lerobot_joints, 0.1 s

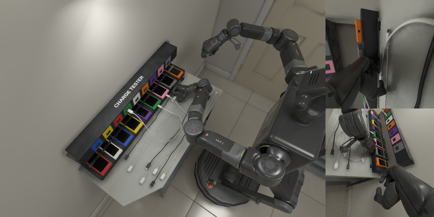R joints 83 66 -70 98 95 -63 -30, 521 -306 148, 16 -11 -98, 56 83 0, 5, tips 18 32 106, 18 62 108, 7 44 74, -10 41 66, -21 39 59. L joints 74 -1 -93 74 18 -92 41, 571 -13 6, 27 66 -70, -93 38 0, 11, tips 18 -29 107, 18 -65 108, 7 -44 75, -10 -40 66, -21 -39 59. Torso joints 276. Base. Camera 268 551 1049, 27 -39 -88, -83 -56 -1
{"right_j1.pos": 83.3, "right_j2.pos": 65.7, "right_j3.pos": -70.1, "right_j4.pos": 97.7, "right_j5.pos": 94.6, "right_j6.pos": -63.4, "right_j7.pos": -29.6, "right_grip.pos": 5, "right_thumb_x.pos": 17.6, "right_thumb_y.pos": 32.4, "right_thumb_z.pos": 106.3, "right_index_x.pos": 18.0, "right_index_y.pos": 61.6, "right_index_z.pos": 107.7, "right_middle_x.pos": 6.7, "right_middle_y.pos": 43.8, "right_middle_z.pos": 73.8, "right_ring_x.pos": -9.6, "right_ring_y.pos": 40.6, "right_ring_z.pos": 65.8, "right_little_x.pos": -21.3, "right_little_y.pos": 39.1, "right_little_z.pos": 59.5, "left_j1.pos": 74.5, "left_j2.pos": -1.2, "left_j3.pos": -92.6, "left_j4.pos": 73.6, "left_j5.pos": 17.5, "left_j6.pos": -92.1, "left_j7.pos": 40.9, "left_grip.pos": 11, "left_thumb_x.pos": 17.6, "left_thumb_y.pos": -28.6, "left_thumb_z.pos": 106.7, "left_index_x.pos": 17.5, "left_index_y.pos": -65.1, "left_index_z.pos": 107.7, "left_middle_x.pos": 6.6, "left_middle_y.pos": -44.0, "left_middle_z.pos": 74.6, "left_ring_x.pos": -9.7, "left_ring_y.pos": -40.1, "left_ring_z.pos": 66.0, "left_little_x.pos": -21.3, "left_little_y.pos": -38.9, "left_little_z.pos": 59.3, "t1.pos": 275.5, "forward.pos": 0.0, "left.pos": 0.0, "turn_left.pos": 0.0}

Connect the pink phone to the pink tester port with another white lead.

{"right_j1.pos": 83.3, "right_j2.pos": 65.7, "right_j3.pos": -70.1, "right_j4.pos": 97.8, "right_j5.pos": 94.6, "right_j6.pos": -63.4, "right_j7.pos": -29.6, "right_grip.pos": 6, "right_thumb_x.pos": 17.7, "right_thumb_y.pos": 32.0, "right_thumb_z.pos": 106.7, "right_index_x.pos": 17.9, "right_index_y.pos": 61.6, "right_index_z.pos": 107.6, "right_middle_x.pos": 6.6, "right_middle_y.pos": 43.6, "right_middle_z.pos": 74.5, "right_ring_x.pos": -9.5, "right_ring_y.pos": 40.6, "right_ring_z.pos": 65.4, "right_little_x.pos": -21.1, "right_little_y.pos": 39.1, "right_little_z.pos": 59.5, "left_j1.pos": 74.1, "left_j2.pos": -1.3, "left_j3.pos": -92.7, "left_j4.pos": 73.5, "left_j5.pos": 17.4, "left_j6.pos": -92.0, "left_j7.pos": 41.1, "left_grip.pos": 0, "left_thumb_x.pos": 19.6, "left_thumb_y.pos": -49.6, "left_thumb_z.pos": 96.7, "left_index_x.pos": 21.5, "left_index_y.pos": -46.1, "left_index_z.pos": 96.7, "left_middle_x.pos": 6.6, "left_middle_y.pos": -44.0, "left_middle_z.pos": 71.7, "left_ring_x.pos": -9.8, "left_ring_y.pos": -40.1, "left_ring_z.pos": 63.0, "left_little_x.pos": -20.3, "left_little_y.pos": -38.9, "left_little_z.pos": 56.3, "t1.pos": 275.5, "forward.pos": -0.1, "left.pos": 0.1, "turn_left.pos": 0.0}
